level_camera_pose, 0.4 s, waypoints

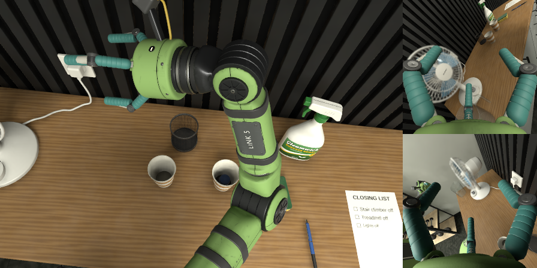R -147 375 304, -92 30 25, 25 -6 97, 102. L -568 537 54, 86 7 50, 48 21 -85, 102. Camera 849, 4 89 45, 100 -4 0
R463594326408530525525494597102 L358634264586507550548521415102

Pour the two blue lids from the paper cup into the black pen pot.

R467618331412533534522464591102
